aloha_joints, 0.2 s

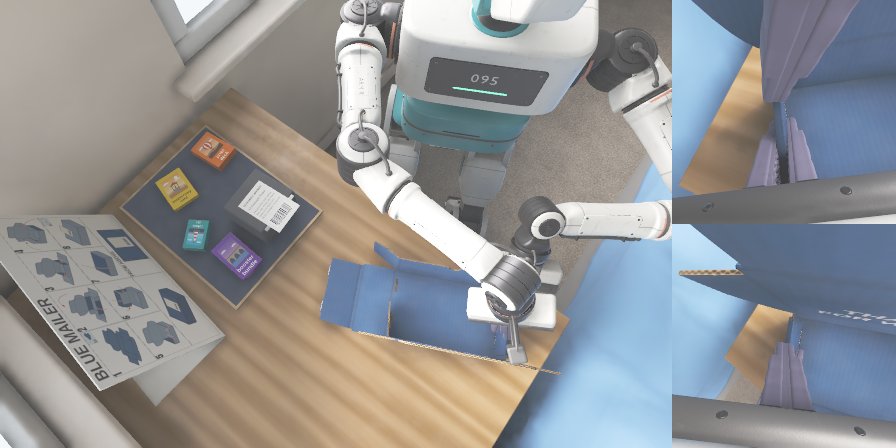R joints 96 -7 -89 51 -80 76 -123, 549 139 93, 8 31 -95, 2 -95 -31, 0. L joints 72 40 -81 120 -141 88 -102, 526 142 23, 61 2 -79, 1 -100 -2, 9. Torso joints 240. Base. Camera 712 -122 932, -35 -12 -93, -21 98 -5
[1.249, 0.702, -1.408, 2.099, -2.457, 1.529, -1.783, 0.07, 1.674, -0.121, -1.551, 0.891, -1.398, 1.331, -2.146, 0.00, 0.240, 0.000, 0.000, 0.000]

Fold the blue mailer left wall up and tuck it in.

[1.245, 0.705, -1.411, 2.101, -2.465, 1.526, -1.782, 0.05, 1.660, -0.118, -1.564, 0.900, -1.412, 1.316, -2.141, 0.00, 0.240, 0.000, 0.000, 0.000]
